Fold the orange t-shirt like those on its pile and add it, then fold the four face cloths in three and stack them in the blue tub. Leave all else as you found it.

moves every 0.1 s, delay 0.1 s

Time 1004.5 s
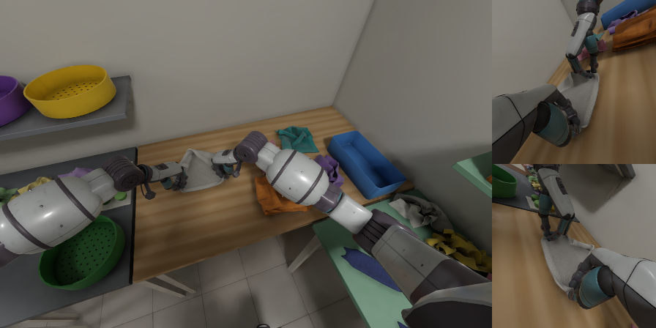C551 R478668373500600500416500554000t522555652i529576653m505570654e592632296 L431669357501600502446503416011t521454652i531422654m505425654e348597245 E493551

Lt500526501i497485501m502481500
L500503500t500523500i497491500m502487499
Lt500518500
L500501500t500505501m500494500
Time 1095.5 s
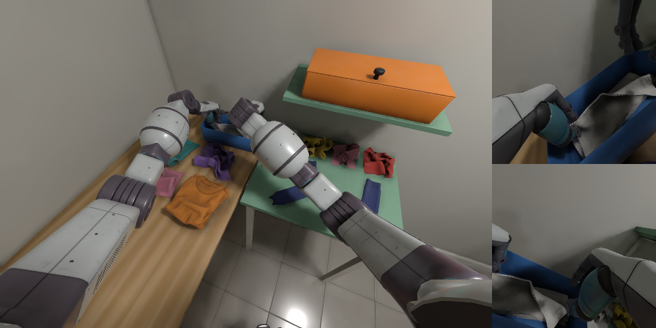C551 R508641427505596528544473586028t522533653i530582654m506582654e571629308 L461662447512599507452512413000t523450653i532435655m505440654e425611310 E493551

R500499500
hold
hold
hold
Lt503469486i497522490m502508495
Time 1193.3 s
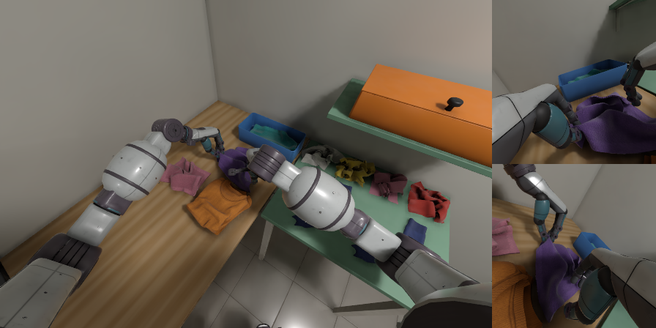C551 R507657367500600504496496600044t521526653i530590655m506590654e603636281 L470659396533594493447512416000t522455654i531434655m505440654e392626277 E493551

R494500496493507500500
R494501496492508500500e483504508
R494501496491510501500e480504509 L500500501
R494502496489512501500
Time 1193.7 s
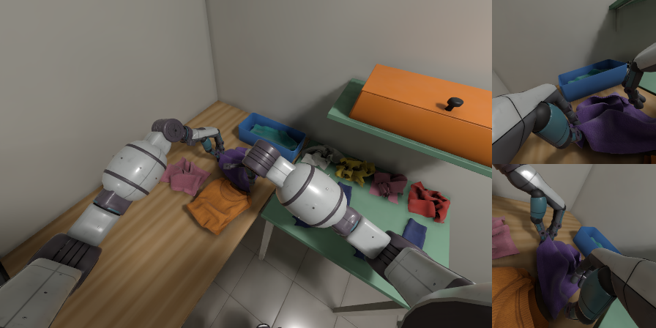C551 R505657365499600493506507600044t521526653i530590655m506590654e596638284 L470659396532594493447512416000t522455654i531434655m505440654e392626277 E493551

R495503498488513501500 L501500501
R497505500488513501500
R499514500490510501500 L500500501
R500521500493507501500 L501501502
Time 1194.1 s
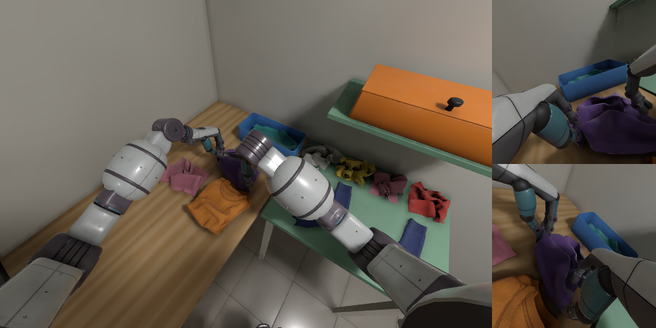C551 R503659364493597477524524594044t521526653i530590655m506590654e586641285 L470659396532594493447512416000t522455654i531434655m505440654e392626278 E493551

R501519501496505501500 L502500503
R502512503498503500500 L502500503
R503505507499502500500 L502500505
R503502510 L502501507
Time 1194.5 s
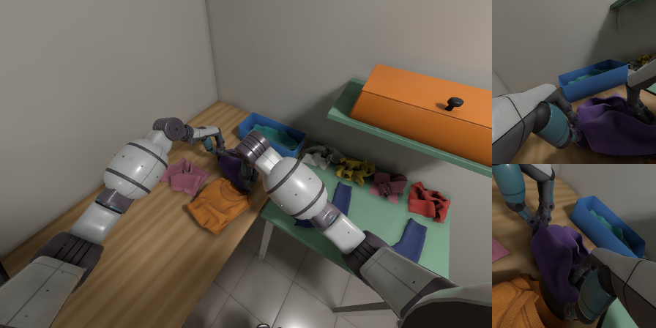C551 R503666364491596472530530591043t521526653i530589654m506590654e584642285 L471659398532594493447512416000t522455654i531434655m505440654e393626279 E493551

R505502513 L503501509
R506502515m500501501 L504501509
R506501514i500503501m500502501 L504501509
R505501513i500504501 L503501508
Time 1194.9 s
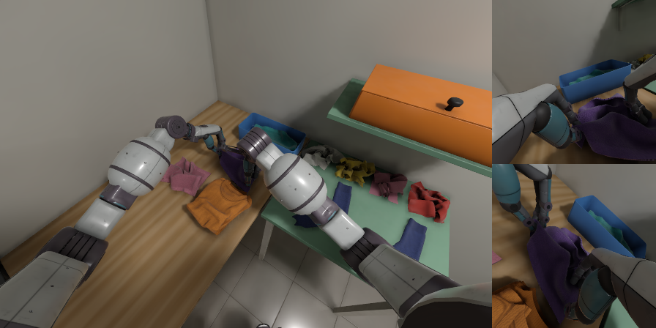C551 R505666370490595472530530591042t521526653i530588654m506589654e584641287 L472660401533594493446512416000t522455654i531434655m505440654e396625282 E493551

R504502512 L503500507
R504502511i500505501 L502501506
R503502507 L501501504
Ri500505500m500503501 L501500502
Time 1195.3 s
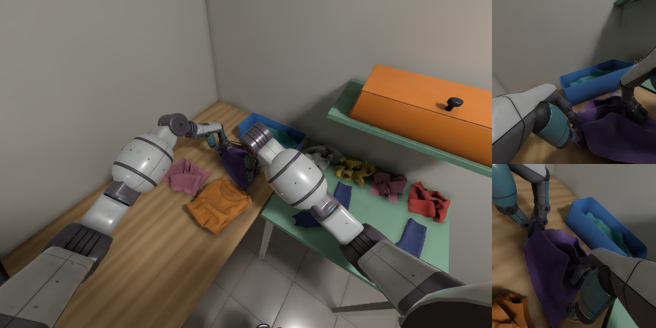C551 R507666374490596472530530591043t521526653i530589655m506590654e584640289 L473660404533594493447512416000t522455654i531434655m505440654e398625284 E493551

hold
Ri501506500
hold
hold
Ri500504501
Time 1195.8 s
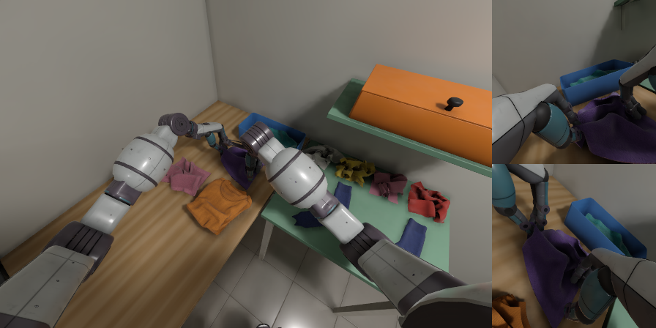C551 R507666375490596472530529591044t521526653i530591654m506590655e584640289 L473660404533594493447512416000t522455654i531434655m505440654e398625284 E493551

R500502500t500498500i500505501m499504500
R499499498502501499500t500496500i500508501m499507500e504499500
R498497496506502498500i500509501m499507500
R497496494510504496500i500507500m500505500
R495496491512505495500m501500500
